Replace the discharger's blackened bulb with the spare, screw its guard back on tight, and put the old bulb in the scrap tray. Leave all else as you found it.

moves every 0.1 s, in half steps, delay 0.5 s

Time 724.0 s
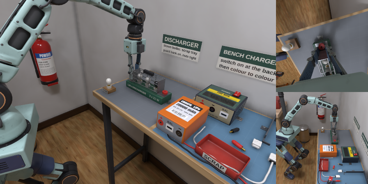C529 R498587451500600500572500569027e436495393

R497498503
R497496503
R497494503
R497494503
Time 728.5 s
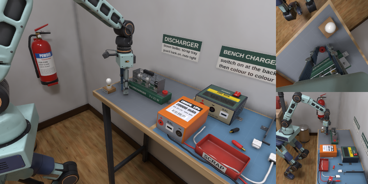C529 R487596431500600500467500595036e431485378

R563490437500428502500
R571500431500428500500
R573500432500428500500
R579500441500426500500
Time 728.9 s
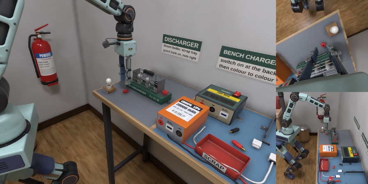C529 R489582429501600500439500579036e427482374

R583502457500428500503
R589502473500428500500
R592504486500430500500
R581510506500448498500
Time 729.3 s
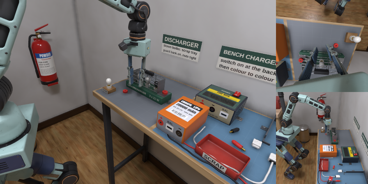C529 R503580415500600500407500536036e433483368

R564514524500470498500
R543514533499488498500
R529514534
R515508522500500498500
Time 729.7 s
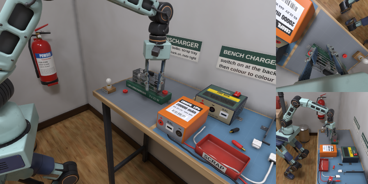C529 R522580407499600500402499482039e445490364

hold
hold
hold
hold
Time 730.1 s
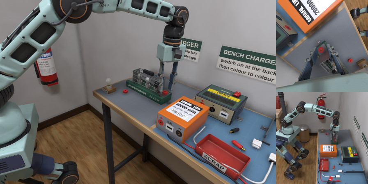C529 R534583411499600500407499463039e458502368

R500502500
R500506498
R499510498
R499512498
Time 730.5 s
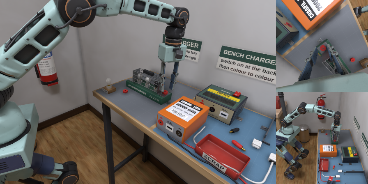C529 R536584413500600500407500463039e460504370

R498512500
R499512498
R499510498500498500497
R500510500
R500512500
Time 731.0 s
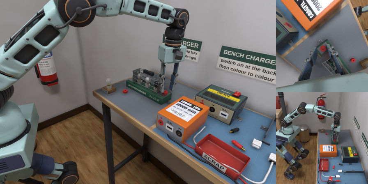C529 R536585413500600500407500463039e460504370

R500512500
R500510500
R500512500
R500500500
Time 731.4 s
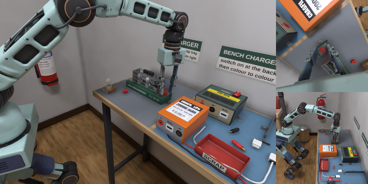C529 R535587413500600500407500462039e460504369

hold
hold
hold
hold
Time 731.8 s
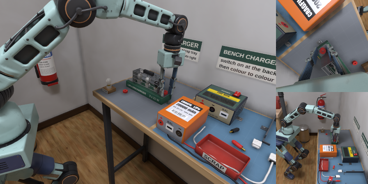C529 R535589413500600500408500462036e460505369

hold
R498498500498502500495
R498494500498502500480
hold
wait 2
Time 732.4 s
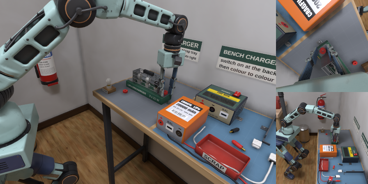C529 R535589413500600500407500462036e460505369

hold
R500500500500500500492
R500500500500496500500
R502500500500482500500
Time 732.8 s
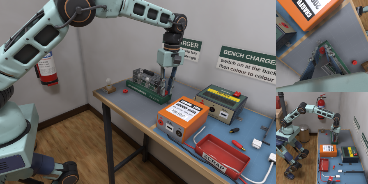C529 R535589413500600500407500463022e460504370

R502500500500462500500
R503500503500442500500
R503500503500430500500
R503500503502426500500
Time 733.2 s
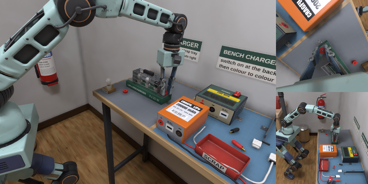C529 R535589413500600500407500463022e460504370

R503500505502430500500
R501500502500456500500
hold
R500500500500498500500
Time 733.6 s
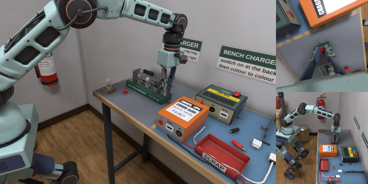C529 R536589413500600499425500434022e461505369

hold
R500500500500500500510
R500500500500500500505
hold
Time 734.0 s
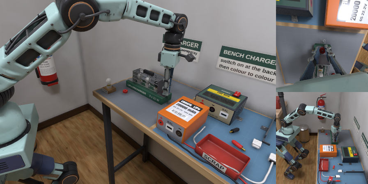C529 R536589414501600500458500409022e462506367

hold
R500500500500506500500
R499500498500540500500
R497500495500570500500
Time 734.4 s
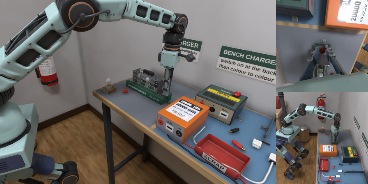C529 R536589414501600500458500409028e462506367

R497500487500552500500
R498500485500520500500
R483498502
R470498521
